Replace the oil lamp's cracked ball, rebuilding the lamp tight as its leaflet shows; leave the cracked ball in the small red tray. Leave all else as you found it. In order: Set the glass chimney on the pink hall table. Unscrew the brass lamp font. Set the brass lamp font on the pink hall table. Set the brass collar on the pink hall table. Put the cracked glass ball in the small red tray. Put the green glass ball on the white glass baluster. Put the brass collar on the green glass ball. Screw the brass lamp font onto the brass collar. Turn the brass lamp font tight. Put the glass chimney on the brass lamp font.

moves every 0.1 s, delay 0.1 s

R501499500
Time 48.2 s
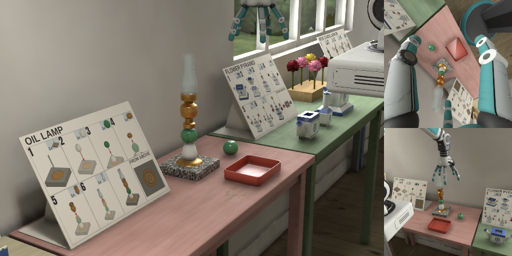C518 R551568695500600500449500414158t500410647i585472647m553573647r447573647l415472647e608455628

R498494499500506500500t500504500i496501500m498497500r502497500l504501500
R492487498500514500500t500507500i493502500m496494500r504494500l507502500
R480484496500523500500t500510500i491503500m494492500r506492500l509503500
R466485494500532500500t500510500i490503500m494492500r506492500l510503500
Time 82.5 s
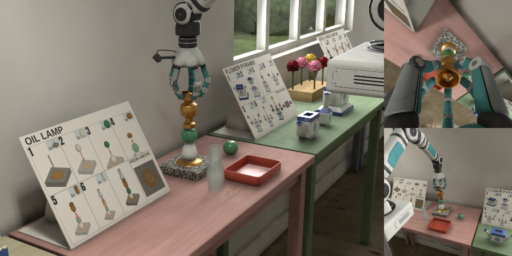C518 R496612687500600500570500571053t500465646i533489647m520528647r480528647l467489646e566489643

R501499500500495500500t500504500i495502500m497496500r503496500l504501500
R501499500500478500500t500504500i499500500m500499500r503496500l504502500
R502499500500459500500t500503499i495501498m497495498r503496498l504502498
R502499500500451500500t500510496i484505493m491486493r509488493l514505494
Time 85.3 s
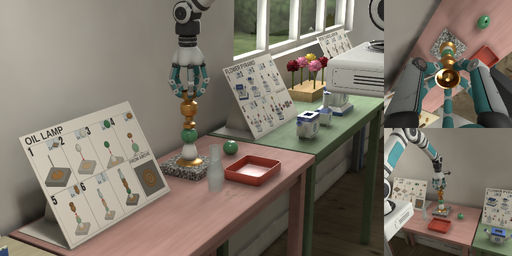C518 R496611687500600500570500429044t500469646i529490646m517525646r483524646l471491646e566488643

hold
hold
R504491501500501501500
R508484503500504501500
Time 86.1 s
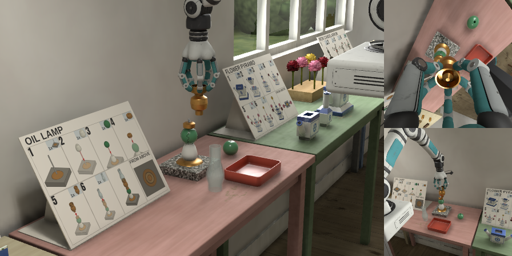C518 R507608691500600500561500421044t500469646i529490646m518525646r483524646l471491646e571483644

R546518517500510500500
R545520516500510500500
R545521516500509500500
R544522516500509499500
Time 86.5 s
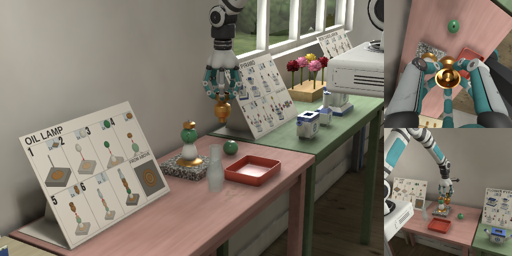C518 R524616697500600500550500414044t500469646i529490646m518524646r483524646l471491646e578481649

R544523515500509499500
R543525515500509500500
R543526515500509500500i474511486m486477486r515479487l525505487
R542526515501509500500
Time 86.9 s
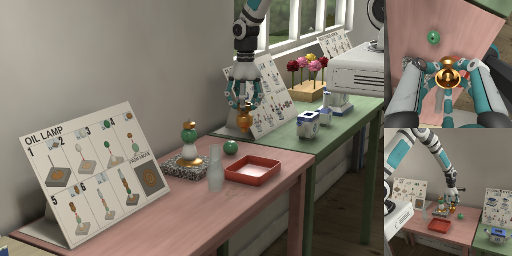C518 R545628706500600499536499407044t500469646i529490646m518524646r483524646l471491646e583484657

R541528514501509500500
R539529513501509500500
R535530512500510500500
R529530510500509500500
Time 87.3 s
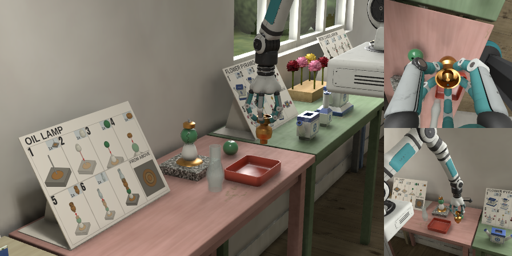C518 R562642712500600500523500403044t500469646i529491646m517525646r483524646l471490646e589490667

R517527505501506499500
R506523501501503499500
R501516499
R500510499
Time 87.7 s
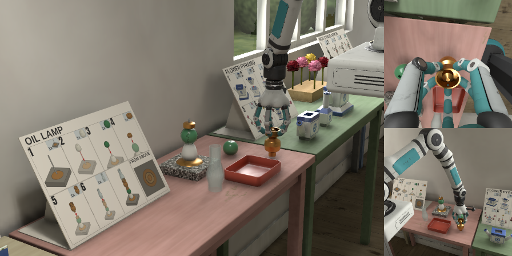C518 R568653714500600500515500401044t500469646i529491646m517525646r483524646l471490646e590499674

R501504499
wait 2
Rt500514493i480508490m490482490r512484491l519504491
R500500499t500505498i493503498m496493498r504494498l507501498
R500499499t500499500i500500501m500500501r500500501l500500501
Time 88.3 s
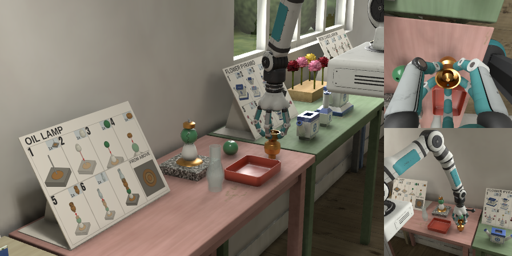C518 R568655714500600500515500401044t500469646i529491646m517525646r483524646l471490646e590501675

R501498499500499500500i501500500m500501500r500501500l499500500
Rm500500499r500501499
R501499499500499501500t500499500i500500499m500500499r500500499l500500499
Rt500497499i502499499m502502499r498502499l498499499
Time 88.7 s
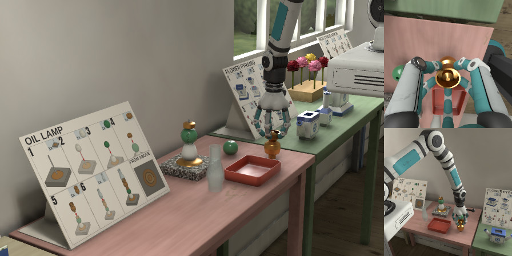C518 R568655714500600500516500401048t500467646i531490647m518527647r481526647l469490646e590501675

R500497499500499500500t500493500i507498500m505506500r495506500l493497500
R500487499t500490500i511497500m507508500r493509500l489496500
R499476498t500493501i508498500r495507501l492497501
R491470496500497500500
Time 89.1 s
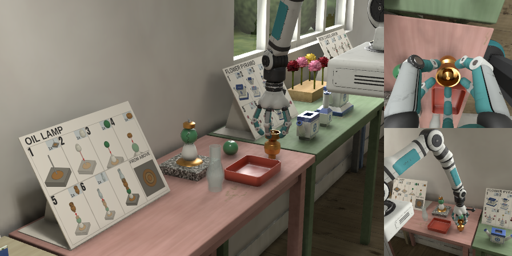C518 R568653714500600500517500401061t500461646i537488647m522531646r478530646l463488646e590499674

R480469492500494500500l499500500
R467470487500492500500
R458472483500491500500
R453475482499491500500
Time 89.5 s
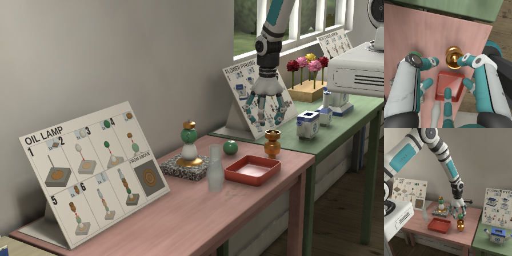C518 R559640711500600500525500403070t500457647i541487647m525535646r475534647l459487646e588490667

R452477482499492500500
R451479481500492500500
R451481481500491500500
R451483481500491501500
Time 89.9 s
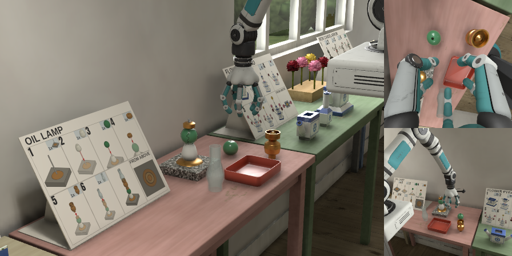C518 R538630703501600500537500407070t500457647i541487646m525535646r475534647l459487646e580486657

R450485481499492501500
R450487481499492500500
R450489481500491500500
R452493482500490501500
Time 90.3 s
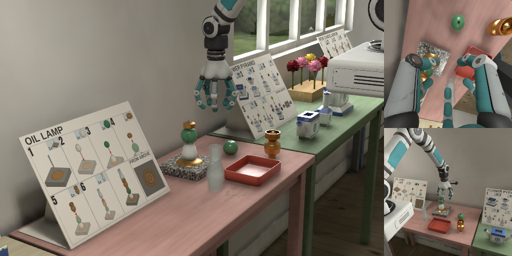C518 R516623694501600500549500413070t500457647i541487646m525535646r475534647l459487646e571488650

R457499483500491501500
R472507489500493501500
R487512495500495501500
R497510499
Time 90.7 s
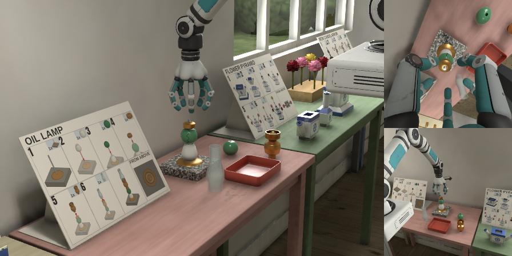C518 R497623687501600500560500420070t500457647i541487646m525535646r475534647l459487646e563494646

R501504500
hold
R501500501
R501500501
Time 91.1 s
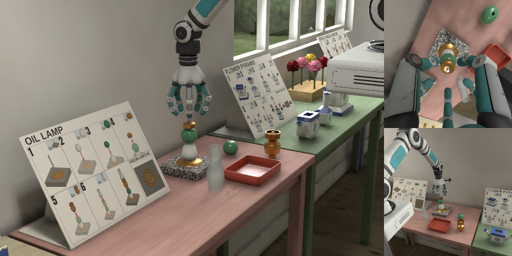C518 R496626687500600500562500421070t500457647i541487646m525535646r475534647l459487646e562497646

hold
Rt500502500i498500500m499499500r501498500l501500500
R502503500t500506500i495501500m497496500r503496500l504501500
R501508499
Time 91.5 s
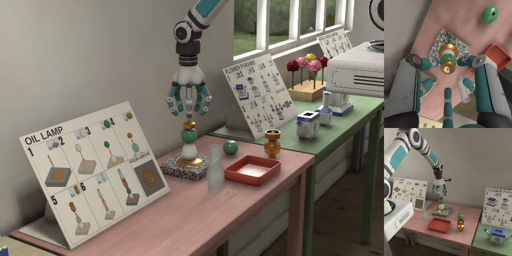C518 R496627687500600500562500421068t500458647i540487646m525535646r475533647l459487646e562497646

R501514500t500506500i496502500m497496500r503496500l504501500
R501517500t500506500i496502500m497496500r503496500l504501500
R502517500t500505500i496502500m497496500r503496500l504502500
R502514500t500505500i495501500m497496500r503496500l504502500
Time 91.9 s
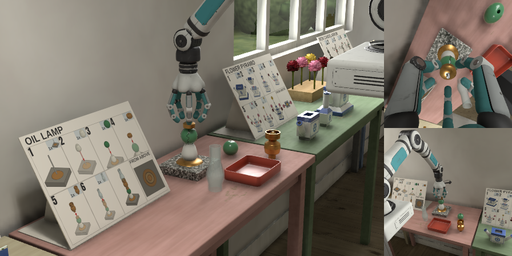C518 R496633687500600500562500421055t500466647i535489646m522530646r479529647l464488646e560501647

R502509500t500505500i495501500m497496500r503496500l504502500
R501504500t500505500i495501500m497496500r503496500l504501500
R501502500t500505500i495501500m497496500r503496500l504501500
Rt500505500i495502500m497496500r503496500l504501500
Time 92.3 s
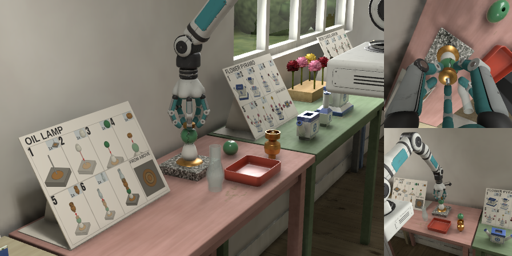C518 R496637687500600500562500421043t500472647i529490647m518525646r482524647l469490646e559504648

Rt500505500i495502500m497496500r503496500l504501500
Ri495502500m497496500r504495500l504501500
Rt500500499i495502500m497496500r501500499l504501500
Ri500500499m500500499l504501500
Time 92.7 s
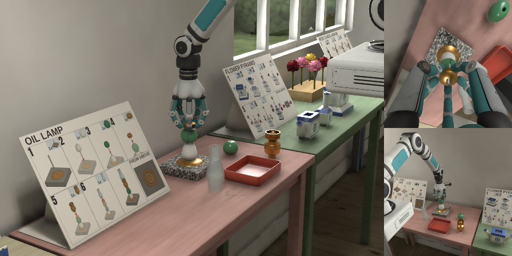C518 R496637687500600500562500421037t500475648i525492647m516522647r484522648l473491646e559504648

Ri500500499m500500499l504501500
Rt500502499i497501499m499498499r502498499l500501500
Rt500506497i490503496m494491496r505492496l506502497
Rt500510496i484505494m491487494r508487494l511504495
Rr509487494l512504494
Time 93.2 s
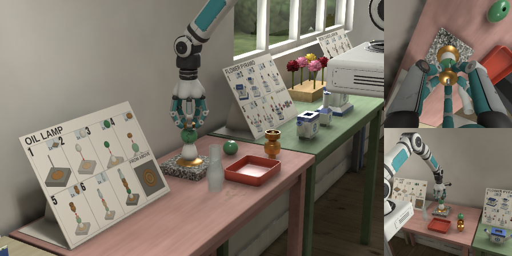C518 R496637687500600500562500421036t500475646i524492647m515521646r484522647l475492646e559504648

Ri487505494r508489494
R501496500
R501486500
R502476499
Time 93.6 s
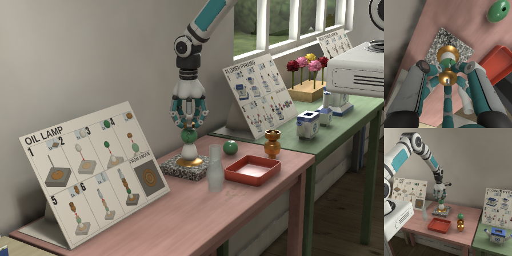C518 R496637687500600500562500421034t500475646i523492647m514520646r485521646l476492646e559504648

R502471496500498500500
R502473490499496500500
R501483474499494500500t500510496i485505493m492489494r508489494l512505494
R501495459500492500500t500512495i484505492m491487493r509487493l514506493
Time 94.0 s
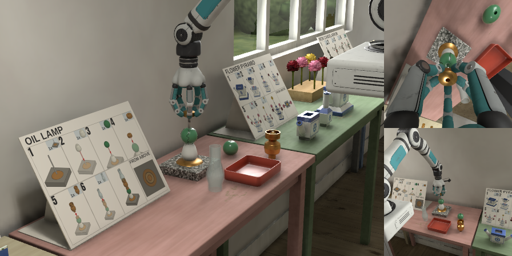C518 R496626685500600500564500423034t500475646i523492647m514520646r485521646l476491646e562496645

R501505450500490499500t500513494i482506491m490486492r511486492l515506492
R502511447500491499500i481506490m490485491r511485491l516507491
R502516447500491500500
R502519448499491500500t500509496i486504494m493489495r507489495l511505495
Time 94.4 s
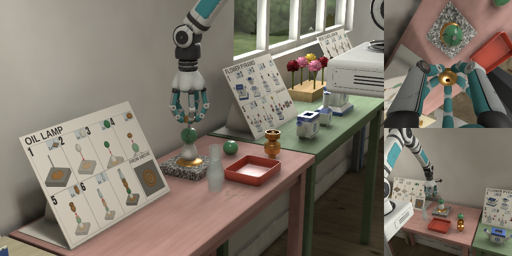C518 R497628665500600500573500432034t500476646i523492647m514520646r485521646l476492646e560491635

R502522449499492500500
R502524451500492501500t500510495i485505492m492487493r509488493l513505493
R502527453500492501500m492488494r508488494l512505494
R502530454499493500500t500511495i484505491m491486492r509486492l514505493
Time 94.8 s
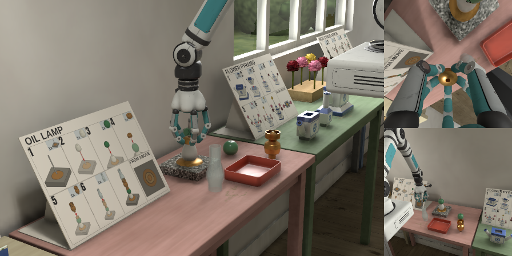C518 R497638642500600500582500442034t500476646i523492647m514520647r485521647l476492646e555493625

R502535457499493500500t500512494i482505490m490485491r510485491l515506492
R502538462500493501500i481505490m490484490r511484491l516506491
R502543470500493501500
R502545477499494500500m490484491
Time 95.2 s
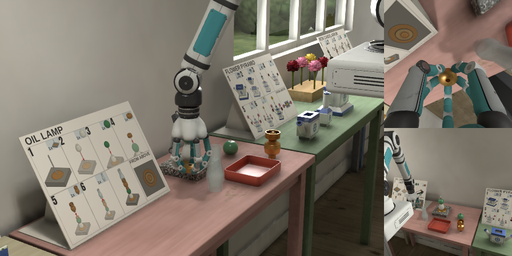C518 R497653623500600500588500452034t500476646i523493647m514520646r485521646l476492646e548502616

R502540487499496500500
R501530496
R501520500
R502512501
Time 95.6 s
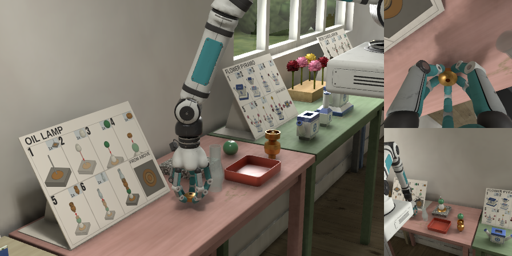C518 R498671616501600500590499457034t500476646i523492647m514520646r485521646l476492646e543517613

R501505500t500511495i484505492m492487493r509487493l514506493
Rt500509496i487504493m493489494r507489494l511505494
Ri486504493m493488494r508488494l512505494
Rt500511495i484505492m492486493r509487493l514506493
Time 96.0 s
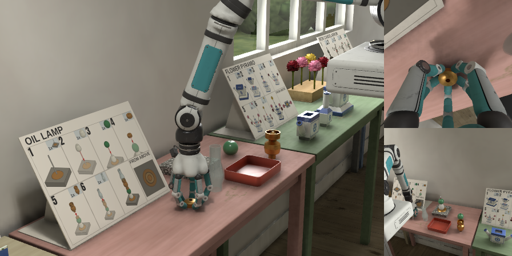C518 R498674616500600500590500457034t500476646i523493647m514520646r485521646l476492646e542520613

Rt500509496i487504494m493489494r507489494l511505494
Rt500503499i495501498m498496498r503496498l504502498
R502499501500499500500t500499500i501500500m500501500r499500500l499500500
R502498501
Rt500499500i501500500m500501500r500501500l499500500
R501498500500499501500t500499500m501500500r500501500
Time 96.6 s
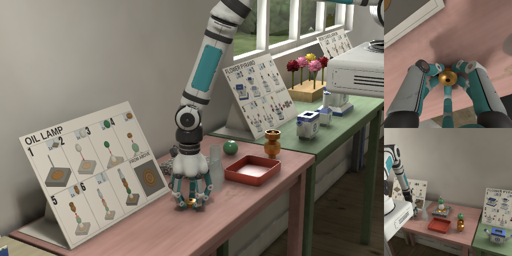C518 R498674616500600500591500458037t500474647i525492647m515522647r483522647l474491646e542520613

Rt500497500i503499500m502502500r499502500l497499500
R501499500500499500500t500493500i508497500m505506500r496505500l494498500
R501497500t500490500i510497500m506508500r494507500l490497501
R502487500t500489500i511496500m507509500r493509500l488496501
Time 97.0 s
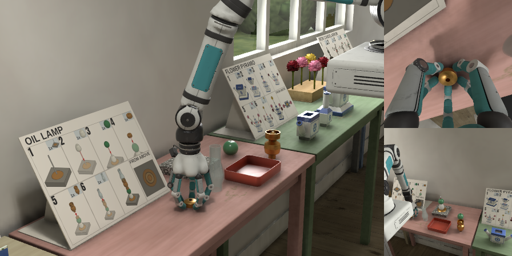C518 R498674616500600500591500459046t500469647i529491647m518525647r482525647l471490646e542519613

R502475501t500489500i511496500m507509500r493510500l488496500
R501461503500501500500t500489500i511496500m507509500r493510500l488496500
R501451507500503500500t500489500i511496500m507510500r493510500l488496500
R500448514500504500500t500492500r496506500l492498500
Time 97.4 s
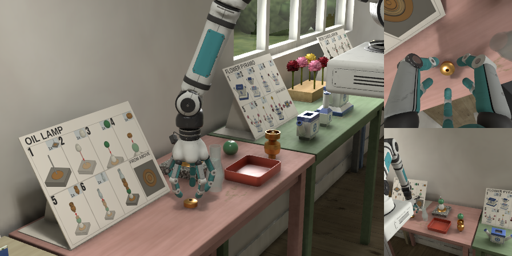C518 R498661617500600500591500458073t500455647i542486647m526536647r473537647l457486647e545511613

R501450520500505500500l496499500
R501453528500506499500
R501457534500507499500
R501462540500508500500
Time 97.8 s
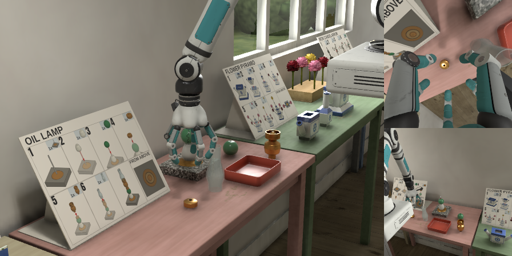C518 R497642625500600500588500452085t500449647i548484647m530541647r471541647l451484647e553494617

R501467543500508500500
R500471547500508499500
R500475549500508499500
R501480551500508500500
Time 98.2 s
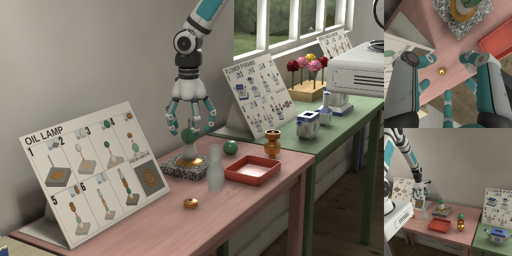C518 R497628644500600500581500442085t500449647i548484647m530541647r471541647l451484647e560486625

R501484552500509500500
R501488553500509500500
R501493553501509500500
R501500552501510500500
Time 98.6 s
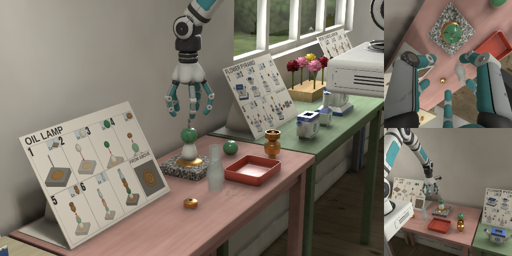C518 R497620670500600499572499430085t500449647i548484647m530541647r471541647l451484647e563487636

R500506546501510500500
R501512530500507500500
R501514515500504500500
R502510505501502500500
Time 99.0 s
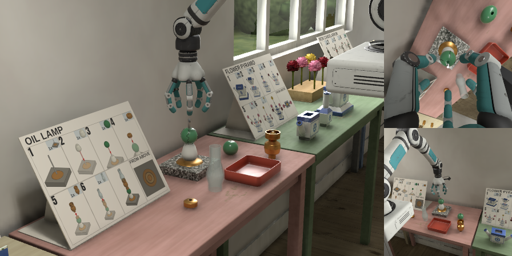C518 R496624686501600499563499422085t500449647i548484647m530541647r471541647l451484647e563495645

R502504501501501501500
R501500499
hold
hold
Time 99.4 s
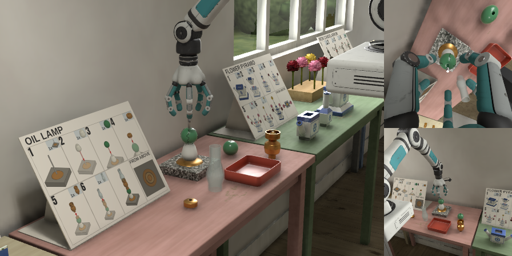C518 R496626687500600500561500421085t500449647i548484647m530541647r471541647l451484647e562497646

hold
R501507500t500504500i496501500m498497500r502497500l504501500
R501517500t500505500i495502500m497496500r503495500l505501500
R501527500t500505500i495502500m497496500
R502534500t500505500i495502500m497495500r503495500l505502500
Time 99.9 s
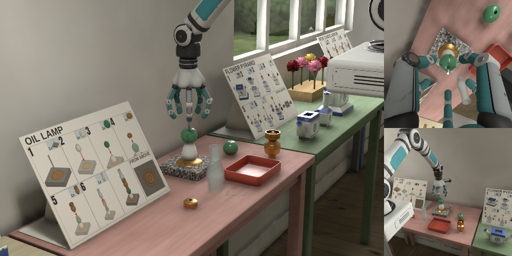C518 R496630687500600500561500421080t500452647i546485647m528540647r472539647l454485647e561499647

R502534500t500505500i495502500m497495500r504495500l505502500
R501528500t500505500i495502500m497495500r504495500l505502500
R501518500t500505500i495502500m497495500r504495500l505502500
R502509500t500505500i495502500m497495500r504495500l505502500
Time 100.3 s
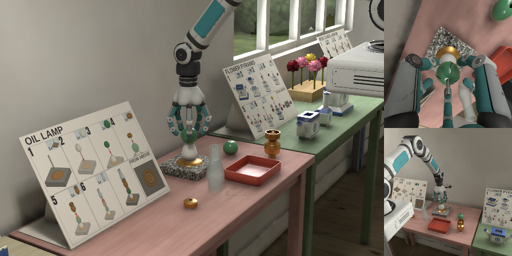C518 R496644687500600500561500421067t500458647i540487647m525534647r476533647l459487647e557509649

Rt500505500i495502500m496496500r504495500l505502500
Rt500505500i495502500m496496500r504495500l505502500
R501499500t500505500i494501500m496496500r504495500l505501500
Rt500505500i494501500m497495500r501499500l505501500
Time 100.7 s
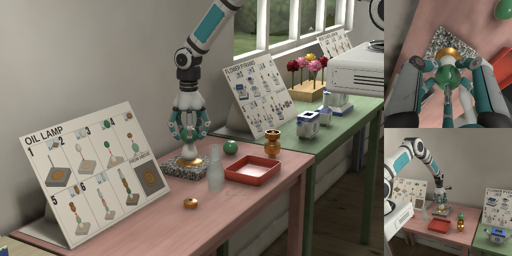C518 R496647687500600500561500421055t500464647i534489647m521529647r480528647l465489647e557511649

Rt500501500i499500500m497495500r500499499l505501500
Rt500502499i498501499m499498499r502497498l501500499
Rt500508497i489503496m494491496r508489495l509503496
Rt500514494i481506491m489485491r513482491l517506492
Rt500518492i475508488m486480488r516478488l523508489
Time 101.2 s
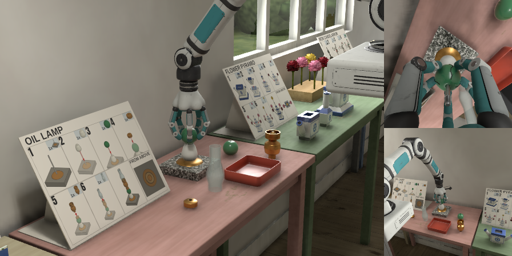C518 R496647687500600500561500421050t500467647i532490647m519526647r481527647l468490646e557511649

hold
Ri477507489
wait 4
R501498500
hold
hold
R501487500
R501475500
